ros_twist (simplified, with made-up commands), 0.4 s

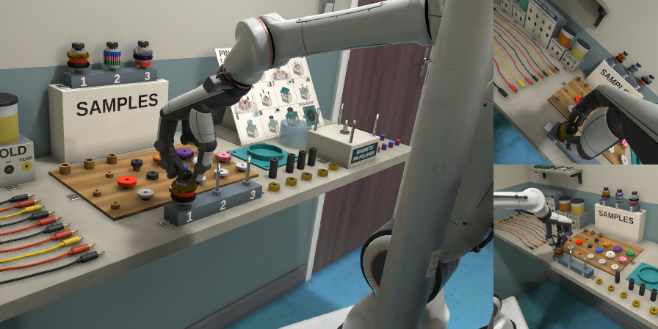R 452 195 96, -1 -2 -100, 89 45 -2, 30, tips 22 40 177, 34 92 178, 9 92 178, -14 57 93, -30 55 84. Base. Camera -360 558 463, 80 -49 -36, -49 -87 10

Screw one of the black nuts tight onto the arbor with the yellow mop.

twist: {linear: {x: 0.001, y: 0.002, z: 0.000}, angular: {x: 0.01, y: 0.00, z: 0.87}}
gripper: {position: 0.030}
thumb: {thumb_x: 0.000, thumb_y: 0.000, thumb_z: 0.000}
index: {index_x: 0.000, index_y: 0.000, index_z: 0.000}
middle: {middle_x: 0.000, middle_y: 0.000, middle_z: 0.000}
ring: {ring_x: 0.000, ring_y: 0.000, ring_z: 0.000}
little: {little_x: 0.000, little_y: 0.000, little_z: 0.000}
cmd_vel: {linear: {x: 0.000, y: 0.000}, angular: {z: 0.000}}
